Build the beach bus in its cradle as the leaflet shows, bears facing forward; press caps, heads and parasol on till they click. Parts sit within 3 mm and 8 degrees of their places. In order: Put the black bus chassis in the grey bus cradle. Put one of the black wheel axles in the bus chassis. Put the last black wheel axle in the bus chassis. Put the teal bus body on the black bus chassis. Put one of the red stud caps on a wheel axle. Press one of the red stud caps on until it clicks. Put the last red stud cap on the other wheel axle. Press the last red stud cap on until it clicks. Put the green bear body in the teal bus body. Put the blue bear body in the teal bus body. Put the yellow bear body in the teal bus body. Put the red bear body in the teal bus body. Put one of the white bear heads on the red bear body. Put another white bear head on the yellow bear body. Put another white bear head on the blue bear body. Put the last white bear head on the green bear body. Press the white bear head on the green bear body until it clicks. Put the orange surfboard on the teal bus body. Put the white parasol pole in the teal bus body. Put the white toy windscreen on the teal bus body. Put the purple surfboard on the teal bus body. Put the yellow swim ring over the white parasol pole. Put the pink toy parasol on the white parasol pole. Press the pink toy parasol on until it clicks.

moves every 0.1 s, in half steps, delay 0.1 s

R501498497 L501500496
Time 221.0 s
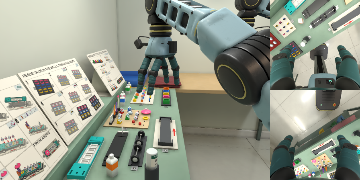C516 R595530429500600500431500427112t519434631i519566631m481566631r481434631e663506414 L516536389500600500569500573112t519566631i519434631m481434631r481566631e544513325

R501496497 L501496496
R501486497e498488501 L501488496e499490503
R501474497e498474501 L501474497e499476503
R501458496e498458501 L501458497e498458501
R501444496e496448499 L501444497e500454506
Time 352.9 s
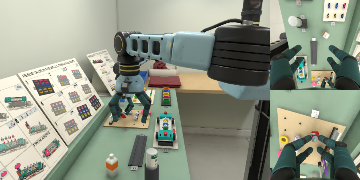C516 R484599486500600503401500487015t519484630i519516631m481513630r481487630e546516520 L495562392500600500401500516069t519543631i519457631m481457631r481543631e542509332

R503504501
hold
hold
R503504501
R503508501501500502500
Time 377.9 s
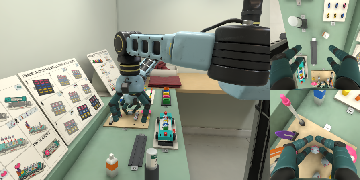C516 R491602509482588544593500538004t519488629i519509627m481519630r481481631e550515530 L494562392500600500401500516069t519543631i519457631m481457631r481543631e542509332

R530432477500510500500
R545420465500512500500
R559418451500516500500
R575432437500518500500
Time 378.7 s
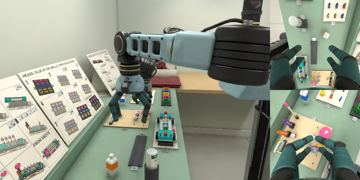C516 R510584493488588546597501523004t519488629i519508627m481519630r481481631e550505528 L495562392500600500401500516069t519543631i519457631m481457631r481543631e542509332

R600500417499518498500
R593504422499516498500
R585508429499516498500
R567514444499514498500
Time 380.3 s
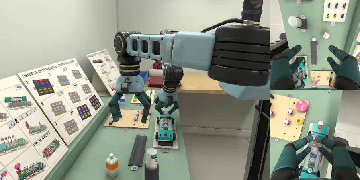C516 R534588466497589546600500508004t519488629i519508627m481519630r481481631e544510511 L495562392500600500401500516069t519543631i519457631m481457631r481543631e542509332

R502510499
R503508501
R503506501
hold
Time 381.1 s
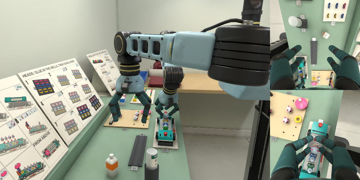C516 R534589466496589546600500508004t519488629i519508627m481519630r481481631e543511511 L495562392500600500401500516069t519543631i519457631m481457631r481543631e542509332

hold
R503500503
hold
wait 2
Rm500489496
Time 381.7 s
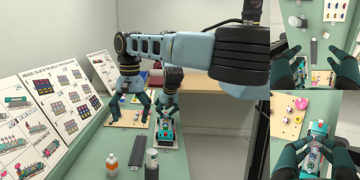C516 R534589466496589546600500508004t519488629i519508627m481519630r481481631e543511511 L495562392500600500401500516069t519543631i519457631m481457631r481543631e542509332

R501502502t500501500m500488496r500512496
R501504502
R501506502
R503508503m500489496r500511496
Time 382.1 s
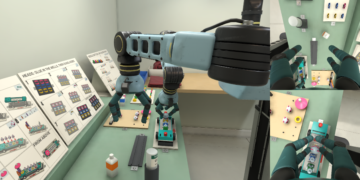C516 R534589466496589546600500508003t519489629i519508627m481519630r481481631e543511511 L495562392500600500401500516069t519543631i519457631m481457631r481543631e542509332

R503510503t500494503i500509505m500498501r500502501
R503512503i500509504
R501514504m500497501r500503501
R501512504i500503501r500505500
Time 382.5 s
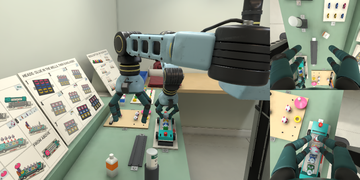C516 R534591466497589546600500508016t519483631i519516631m481518631r481481632e543512511 L494562392500600500401500516069t519543631i519457631m481457631r481543631e542509332

Rm500497500
R503504501m500499500r500501500
R503502501m500501500
Rr500499499
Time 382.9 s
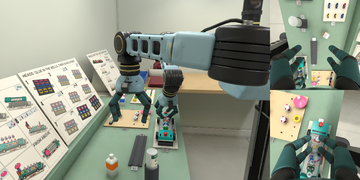C516 R534592466496589546600500508018t519483631i519517631m481516631r481484632e543513511 L495562392500600500401500516069t519543631i519457631m481457631r481543631e542509332

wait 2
Rr500499500
Rt500495499i500505500m500505499r500494500
Rt500485499i500515500m500515499r500485500
Rt500486500m500514500r500486500
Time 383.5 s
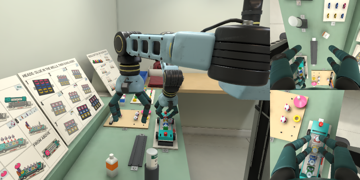C516 R534592466496589546600500508029t519477631i519522631m481522631r481478631e543513511 L495562392500600500401500516069t519543631i519457631m481457631r481543631e542509332

hold
hold
hold
hold
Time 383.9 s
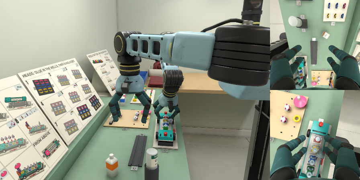C516 R534592466496589546600500508047t519468631i519532631m481532631r481468631e543513511 L495562392500600500401500516069t519543631i519457631m481457631r481543631e542509332

hold
R503480501
R503462501498498501500
R504460501494490500500
R508472497487480498500t500505500i500495500m500495500r500505500
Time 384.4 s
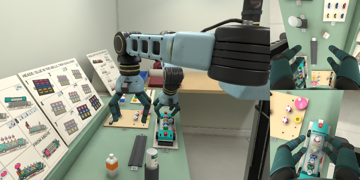C516 R534588466495589545600500510048t519468631i519532631m481532631r481468631e544510512 L495562392500600500401500516069t519543631i519457631m481457631r481543631e542509332

R513484495482472496500
R514492493479466495500t500505500i500495500m500495500r500505500
R514494493476462494500t500505500i500495500m500495500r500505500
R513498495476460494500t500504499i500495499m500495499r500504499
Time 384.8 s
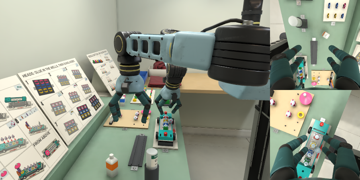C516 R536586465491594533596500528036t519474631i519527631m481526631r481474631e546509518 L495562392500600500401500516069t519543631i519457631m481457631r481543631e542509332

R511498496476460492500t500511497i500484496m500484496r500515496
R511498496477460489500t500503499i500495499m500495499r500504499
R513498493479460488500t500498501i500502501m500502501r500498501
R513498493478460487500
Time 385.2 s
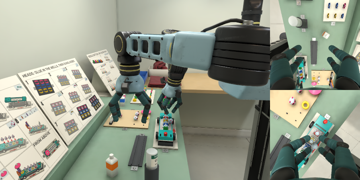C516 R538586463490598518587500550023t519479630i519519630m481519630r481480630e549509526 L495562392500600500401500516069t519543631i519457631m481457631r481543631e542509332

R513500493480462486500m500505501
R513500493479462484500
R513500493481462483500e515508531
R513500493481460483500e514508522
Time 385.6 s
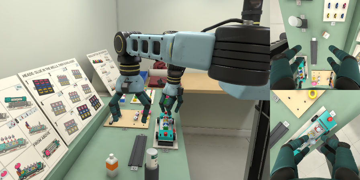C516 R539586462496600505573499568030t519477631i519523631m481523631r481477631e552511532 L495562392500600500401500516069t519543631i519457631m481457631r481543631e542509332

R511500494483460483500
R510502492482460481500
R508500493484462480500
R510502492486462479500
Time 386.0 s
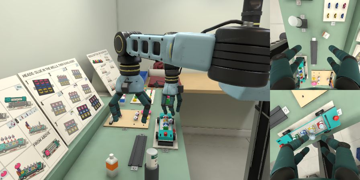C516 R541586460507600496555500583030t519477631i519523631m481524631r481476631e553513535 L495562392500600500401500516069t519543631i519457631m481457631r481543631e542510332

R510504492488460479500
R512506492490460478500
R510508492490462478500
R511508494493466479500
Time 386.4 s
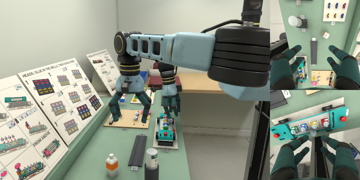C516 R543587458523597493532499595030t519477631i519523631m481524631r481476631e552517534 L495562392500600500401500516069t519543631i519457631m481457631r481543631e542510332

R507506495494474483500
R506506498496480489500
R504504499
R504502499499494496500
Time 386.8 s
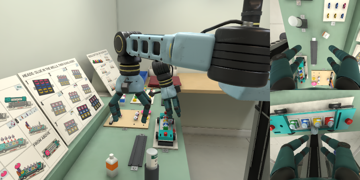C516 R544588458530595493522500598030t519477631i519523631m481524631r481476631e551519532 L495562392500600500401500516069t519543631i519457631m481457631r481543631e542510332

R503500501
R503500501500500500500
hold
hold
